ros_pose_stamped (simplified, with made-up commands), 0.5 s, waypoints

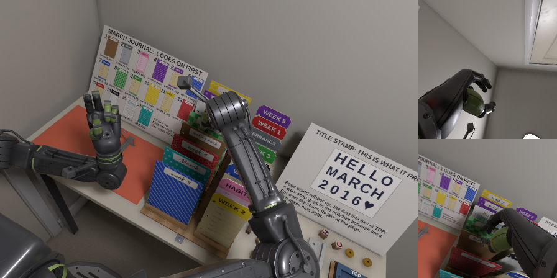R 547 -170 275, 1 25 -97, 100 -4 0, 15, tips 15 32 124, 24 62 126, 6 62 125, -10 40 66, -21 39 60. L 370 34 363, -20 -21 96, -67 -69 -28, 31, tips 15 -24 124, 24 -70 125, 6 -70 125, -10 -40 67, -22 -39 60. Base. Camera 62 -296 824, 62 13 -77, 42 -89 19
right_pose: {position: {x: 0.5468, y: -0.1703, z: 0.2747}, orientation: {x: -0.715, y: -0.688, z: -0.094, w: 0.087}}
right_gripper: {position: 0.0153}
right_thumb: {thumb_x: 0.0149, thumb_y: 0.0318, thumb_z: 0.1245}
right_index: {index_x: 0.0236, index_y: 0.0620, index_z: 0.1256}
right_middle: {middle_x: 0.0064, middle_y: 0.0622, middle_z: 0.1253}
right_ring: {ring_x: -0.0097, ring_y: 0.0404, ring_z: 0.0660}
right_little: {little_x: -0.0214, little_y: 0.0388, little_z: 0.0595}
left_pose: {position: {x: 0.3703, y: 0.0344, z: 0.3627}, orientation: {x: -0.052, y: -0.134, z: 0.916, w: 0.373}}
left_gripper: {position: 0.0310}
left_thumb: {thumb_x: 0.0151, thumb_y: -0.0238, thumb_z: 0.1241}
left_index: {index_x: 0.0239, index_y: -0.0701, index_z: 0.1252}
left_middle: {middle_x: 0.0064, middle_y: -0.0695, middle_z: 0.1249}
left_ring: {ring_x: -0.0098, ring_y: -0.0403, ring_z: 0.0666}
left_little: {little_x: -0.0216, little_y: -0.0387, little_z: 0.0598}
base: {forward: 0.0000, left: 0.0000, turn_left: 0.000}

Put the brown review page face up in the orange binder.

right_pose: {position: {x: 0.5463, y: -0.1707, z: 0.2750}, orientation: {x: -0.715, y: -0.687, z: -0.094, w: 0.088}}
right_gripper: {position: 0.0154}
right_thumb: {thumb_x: 0.0147, thumb_y: 0.0317, thumb_z: 0.1245}
right_index: {index_x: 0.0237, index_y: 0.0619, index_z: 0.1258}
right_middle: {middle_x: 0.0064, middle_y: 0.0623, middle_z: 0.1255}
right_ring: {ring_x: -0.0098, ring_y: 0.0405, ring_z: 0.0656}
right_little: {little_x: -0.0210, little_y: 0.0390, little_z: 0.0592}
left_pose: {position: {x: 0.3785, y: 0.0012, z: 0.2720}, orientation: {x: 0.137, y: 0.021, z: 0.796, w: 0.589}}
left_gripper: {position: 0.0315}
left_thumb: {thumb_x: 0.0152, thumb_y: -0.0234, thumb_z: 0.1240}
left_index: {index_x: 0.0238, index_y: -0.0705, index_z: 0.1251}
left_middle: {middle_x: 0.0065, middle_y: -0.0695, middle_z: 0.1250}
left_ring: {ring_x: -0.0098, ring_y: -0.0404, ring_z: 0.0667}
left_little: {little_x: -0.0214, little_y: -0.0386, little_z: 0.0598}
base: {forward: 0.0001, left: 0.0000, turn_left: 0.000}
